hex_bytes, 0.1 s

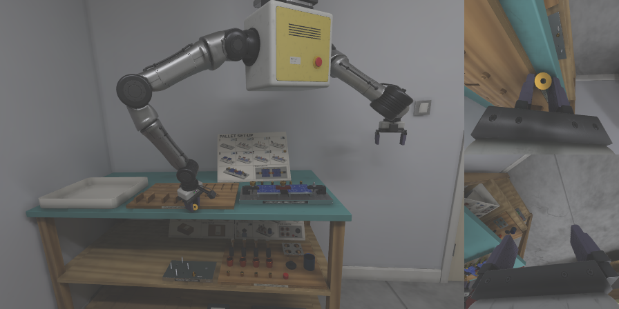R 781 190 1085, -1 100 0, 93 1 -37, 94. L -182 382 854, -3 94 34, -59 26 -76, 27. Base. Camera 1228, -1 20 98, 100 4 0

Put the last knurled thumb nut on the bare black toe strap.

8008008008008008000007DD7D9770800800800FD1800800800
